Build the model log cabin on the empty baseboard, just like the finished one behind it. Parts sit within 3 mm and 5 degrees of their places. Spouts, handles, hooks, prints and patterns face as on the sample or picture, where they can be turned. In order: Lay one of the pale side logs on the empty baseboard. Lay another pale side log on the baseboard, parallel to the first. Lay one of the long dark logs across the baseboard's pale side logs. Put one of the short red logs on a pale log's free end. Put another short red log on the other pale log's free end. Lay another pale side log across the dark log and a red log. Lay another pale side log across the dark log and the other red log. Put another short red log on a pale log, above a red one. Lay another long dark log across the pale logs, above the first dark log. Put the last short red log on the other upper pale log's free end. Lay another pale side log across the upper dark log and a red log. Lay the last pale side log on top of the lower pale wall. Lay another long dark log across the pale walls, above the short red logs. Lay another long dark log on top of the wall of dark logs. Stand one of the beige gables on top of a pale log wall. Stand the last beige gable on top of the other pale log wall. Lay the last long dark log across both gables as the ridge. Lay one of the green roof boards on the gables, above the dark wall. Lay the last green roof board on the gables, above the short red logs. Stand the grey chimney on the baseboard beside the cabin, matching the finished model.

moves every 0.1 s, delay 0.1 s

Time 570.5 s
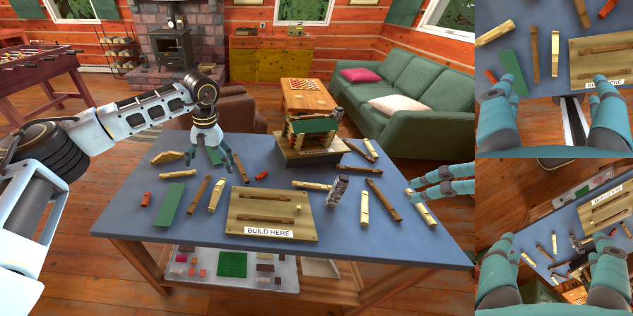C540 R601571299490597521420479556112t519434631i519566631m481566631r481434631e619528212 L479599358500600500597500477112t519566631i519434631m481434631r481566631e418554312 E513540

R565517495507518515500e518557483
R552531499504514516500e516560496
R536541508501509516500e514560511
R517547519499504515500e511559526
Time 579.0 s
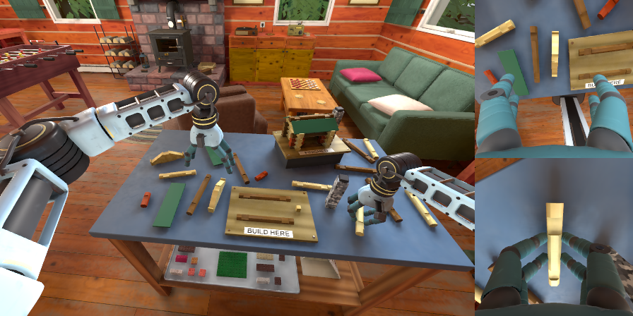C540 R596638334501600501408500540016t519485630i519517631m481517631r481484630e613569260 L478599358500600500597500477112t519566631i519434631m481434631r481566631e418554312 E513540

R451477468499492501500
R446478478499491501500e500491502
R443480494499490501500
R441483507499489501500
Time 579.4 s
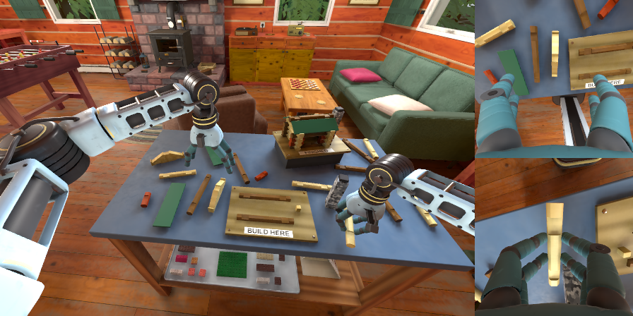C540 R578630326501600501405500530016t519485631i519517631m481517631r481484630e614566259 L478599358500600500597500477112t519566631i519434631m481434631r481566631e418554312 E513540

R440490518499489501500
R442497523499490500500
R444505527500490500500
R447510528500491500500
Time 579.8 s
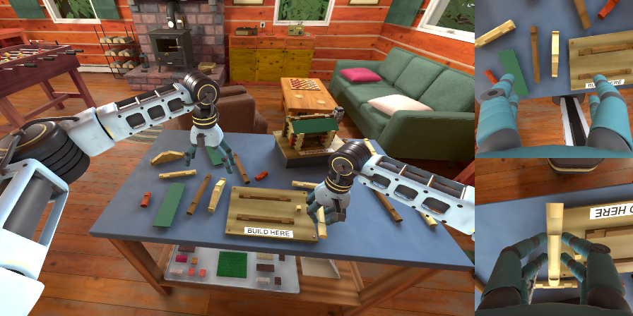C540 R557629334501600499402501518016t519485631i519517631m481517631r481484630e602566272 L479599358500600500597500477112t519566631i519434631m481434631r481566631e418554312 E513540

R451510528501492500500
R457507526501494500500
R468503520501496501500
R480500513
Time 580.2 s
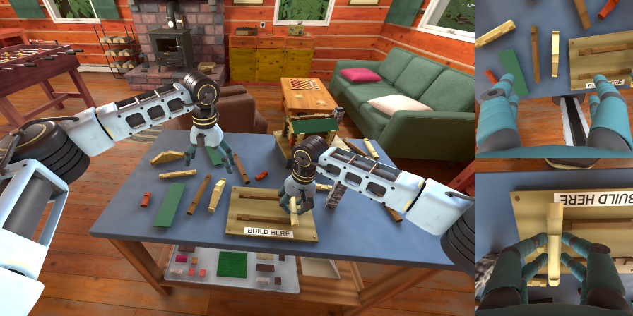C540 R541632343501600499400501509016t519485631i519517631m481517631r481484630e587568282 L479599358500600500597500477112t519566631i519434631m481434631r481566631e419554311 E513540

R491499506
hold
hold
R501500499501500500500
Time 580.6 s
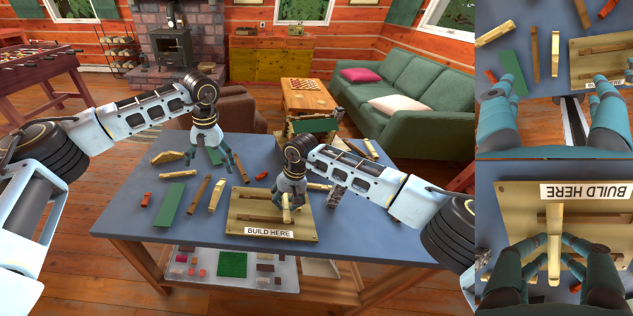C540 R539632345500600500400500509016t519485631i519517631m481517631r481484630e584568283 L479599358500600500597500477112t519566631i519434631m481434631r481566631e418554312 E513540

hold
hold
R502505499
R502510499500499501500
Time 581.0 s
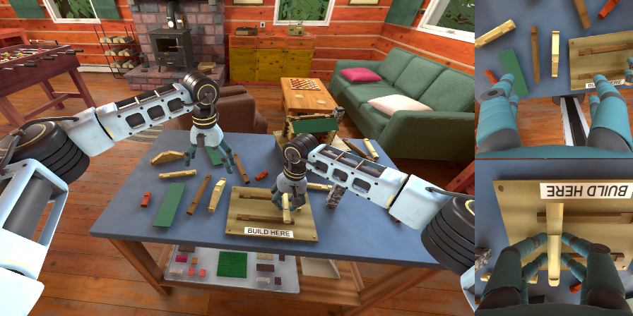C540 R539632345500600500400500509016t519485631i519517631m481517631r481484630e584568283 L479599358500600500597500477112t519566631i519434631m481434631r481566631e418554312 E513540

R502514499
R501514499
R501512499
R500510498
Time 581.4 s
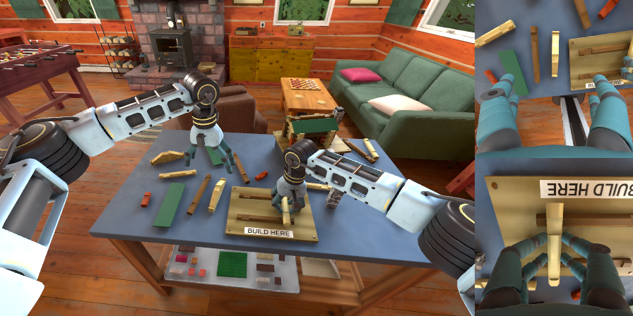C540 R539637345499600500400499508016t519485631i519517631m481517631r481484630e583571283 L479599358500600500597500477112t519566631i519434631m481434631r481566631e418554311 E513540

R500508498
R500505499
hold
R501501499
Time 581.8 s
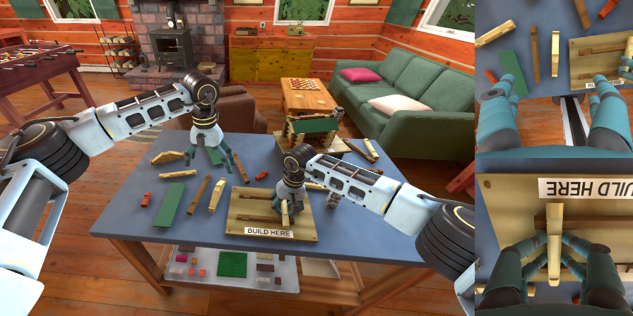C540 R539640345499600500400499508016t519485631i519517631m481517631r481484630e583572283 L479599358500600500597500477112t519566631i519434631m481434631r481566631e418554311 E513540

hold
hold
Rt500505499i500491497m500492497r500507498 L498501501500497500500t500488500i500512500m500512500r500488500
R500501499t500499500i500499500m500499500r500499500 L495503503500493500500
Rt500498500i500502500m500502500r500498500 L491505506501488500500t500489500i500511500m500511500r500489500
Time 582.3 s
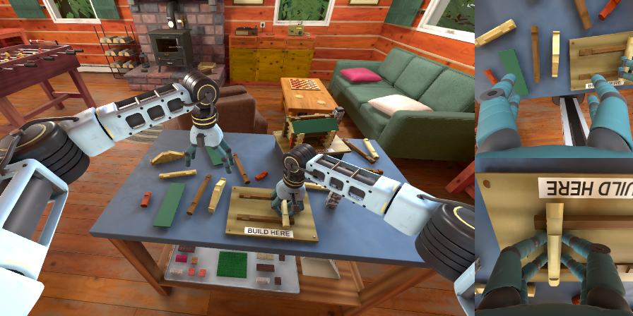C540 R539640345499600500400499508017t519484631i519518631m481517631r481483631e583572283 L478600359500600500598500480099t519557632i519442632m481442632r481558632e418555312 E513540

Rt500496500i500504500m500504500r500496500 L489507508501484500500t500489499i500510499m500510499r500490499
R501499499t500494500i500506500m500506500r500495500 L487508509501481500500t500489500i500511500m500511500r500489500
R501495499t500494500i500506500m500506500r500494500 L485509510501479500500t500489500i500511500m500511500r500489500
R500487498t500496500i500503500m500503500r500496500 L484510510501478500500t500488500i500512500m500512500r500488500
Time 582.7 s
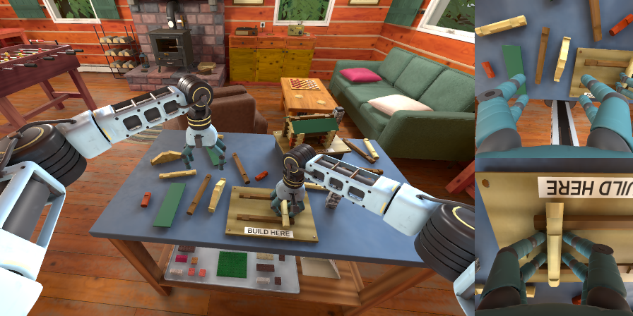C540 R540640345499600500400499508029t519478631i519523631m481522631r481478631e583572283 L473602362500600501600500503074t519544631i519454631m481454631r481546631e416556311 E513540

R500478497r500498500 L484510510501478500500t500488500i500511500m500511500r500489500
R503467493500499500500 L484510511501478500500t500488500i500511500m500511500r500489500
R507459486500498500500 L485509511501478500500t500488500i500512500m500512500r500488500
R515456473500497500500 L485509511501478500500t500493500i500512500m500512500r500488500
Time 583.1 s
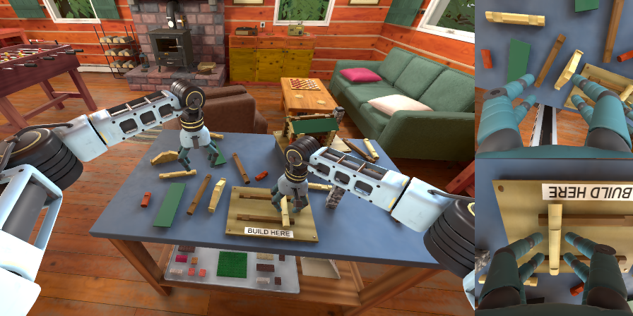C540 R540629343499600500400499507032t519476631i519524631m481524631r481476631e587567282 L467606367500600501595500530047t519530631i519466631m481466631r481534631e415557310 E513540

R522458461500495500500 L485509510501478500500t500495500i500507500m500507500r500493500
R526461451499494500500 L485509510502478500500t500497500i500506500m500506500r500494500
R528464447499493499500 L485509510502478500500t500496499i500505499m500505499r500495499
R528465446499493499500e540483466 L484510511502478500500t500489497i500516495m500516495r500484495
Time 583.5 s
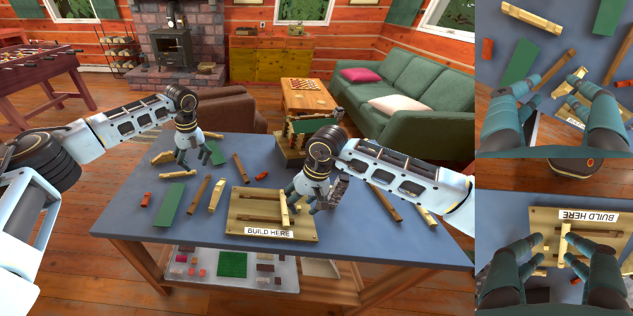C540 R548615328499600501400499500032t519476631i519524631m481524631r481476631e602561273 L462610371500600503583499555033t519524631i519475631m481475631r481525631e414559310 E513540

R528467447499493499500 L484510511501479500500t500496499i500507498m500507498r500493498
R526470450498494500500 L484510511501479500500t500502501i500498501m500498501r500502501
R524473454498494500500 L485509511501478500500
R520478463498495500500 L485510511502478499500
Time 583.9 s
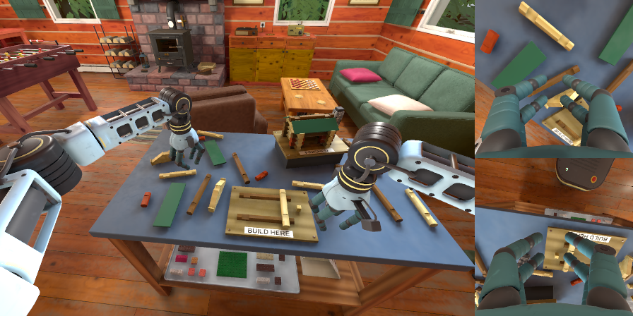C540 R558604311500600501400500492032t519476631i519524631m481524631r481476631e615556259 L456614376499600503565498576027t519522631i519479631m481479631r481521631e414560310 E513540

R515483472 L484510511502478499500
R508490483499498499500 L483510511501478499500i500499500m500499500r500501500
L484510511501478499500
L484510511501478500500
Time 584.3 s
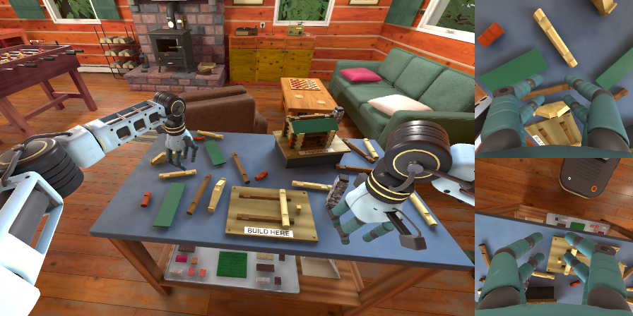C540 R562599304500600501401501489032t519476631i519524631m481524631r481476631e618555253 L450618380500600504542496591031t519523631i519477631m481477631r481524631e414562310 E513540

L484511511502478500500
R500500499 L484511511502478499500
L484511510502478499500
L484511510501478499500
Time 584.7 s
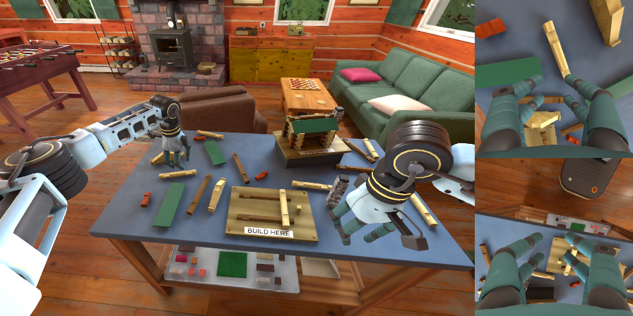C540 R562599304501600501401501489032t519476631i519524631m481524631r481476631e618555253 L444622384499600506515495599031t519523631i519476631m481476631r481524631e415563310 E513540

L485512511501479499500
L486513510501480499500
L487514509501482500500
L490516506501487500500
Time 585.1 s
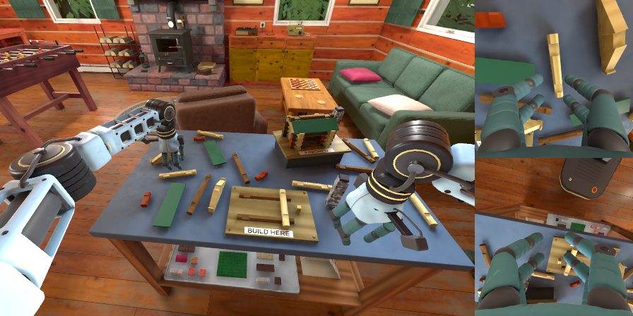C540 R562599304501600500401501489032t519476631i519524631m481524631r481476631e618555253 L439627388499600506490494599031t519523631i519476631m481476631r481524631e418565311 E513540

L494517503501492500500
L497512500501496500500
hold
hold
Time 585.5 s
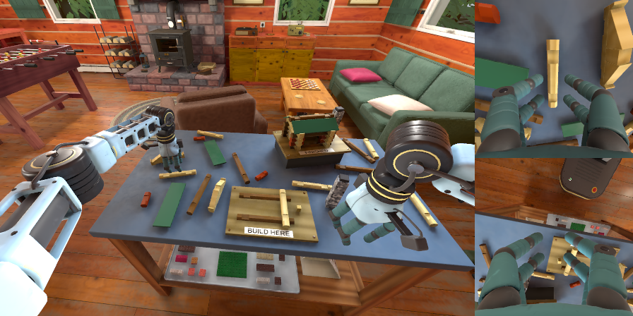C540 R562599304501600500401501489032t519476631i519524631m481524631r481476631e618555253 L437632390499600506482493598031t519523631i519476631m481476631r481524631e420567312 E513540

L500499499
hold
hold
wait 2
L500499497
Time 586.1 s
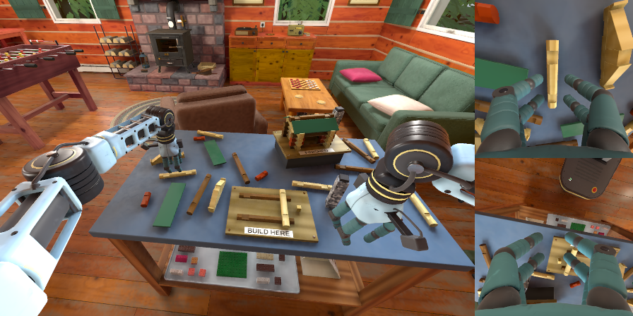C540 R562599304501600500401501489032t519476631i519524631m481524631r481476631e618555253 L437632390499600507482493598031t519523631i519476631m481476631r481524631e420567312 E513540

L500498497
hold
hold
hold
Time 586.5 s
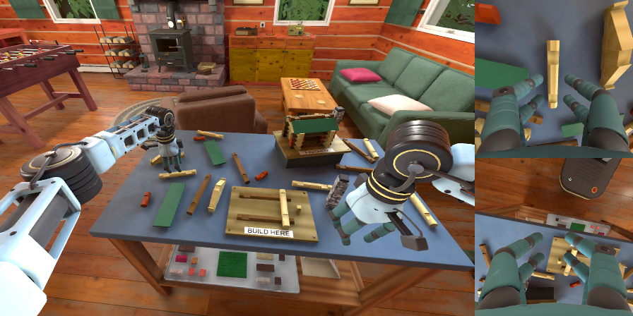C540 R562599304501600500401501489032t519476631i519524631m481524631r481476631e618555253 L437631389499600507482493598031t519523631i519476631m481476631r481524631e419567312 E513540

L501509499
L502518499
L502524499
L501523499
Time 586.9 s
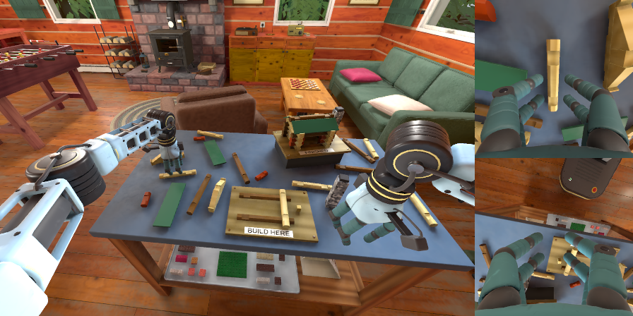C540 R562599304501600501401501489032t519476631i519524631m481524631r481476631e618555253 L438637390499600506482493598031t519523631i519476631m481476631r481524631e421570312 E513540

L501518499
L500512498
L501506498
L500502498
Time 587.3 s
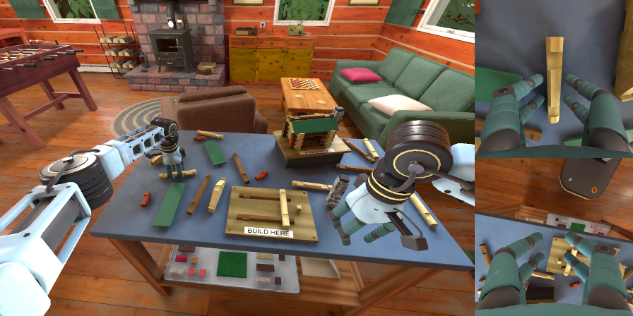C540 R562599304501600500401501489032t519476631i519524631m481524631r481476631e618555253 L438642390499600507482493598031t519523631i519476631m481476631r481524631e423572312 E513540

hold
hold
L500500498t500495500i500505500m500505500r500495500
hold
Lt500495500i500505500m500505500r500495500
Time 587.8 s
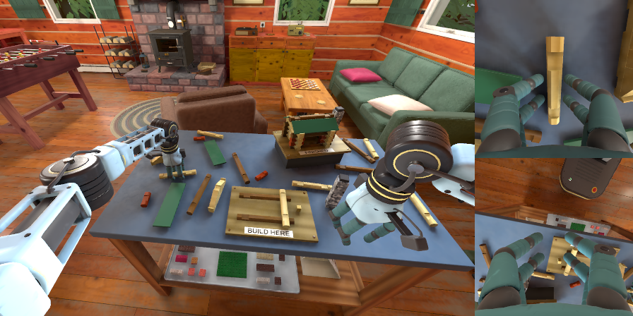C540 R562599304501600500401501489032t519476631i519524631m481524631r481476631e618555253 L438643390499600507482493598024t519520631i519479631m481479631r481521631e423572312 E513540

Lt500495500i500505500m500505500r500495500
Lt500495500i500505500m500505500r500495500
Lt500499500i500501500m500505500r500495500
Lt500497498i500505498m500505498r500495498
L500497499t500493497i500512496m500511496r500490496
